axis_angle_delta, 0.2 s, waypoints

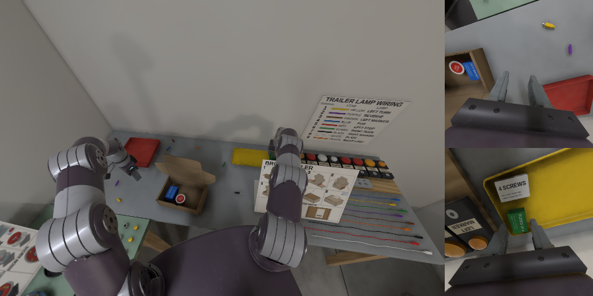R 543 -537 44, 16 -9 -98, 53 85 0, 47. L 546 277 162, 1 0 -100, 77 64 0, 42. Base. Camera 20 -25 856, 62 -19 -76, -29 -96 0

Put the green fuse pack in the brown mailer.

right position: 0.1 0.1 -1.2; rotation: -0.50 -0.08 0.86 0.1
left position: -0.1 0.0 0.0; rotation: -0.98 -0.19 0.07 0.1
base: 0.0 0.0 0.0
